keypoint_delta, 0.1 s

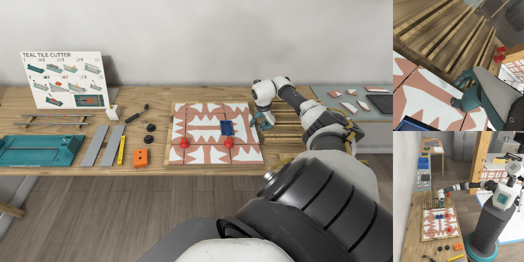R 286 654 575, -34 94 0, 94 34 0, 33, tips 15 23 124, 24 71 125, 6 71 125, -10 40 66, -21 39 60. Base. Head -40 50. Camera 706, 0 77 64, 100 0 0

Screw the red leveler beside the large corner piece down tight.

R501520499495498500504501500t500498500i500501500m500501501r500500500l500500500 B500500500
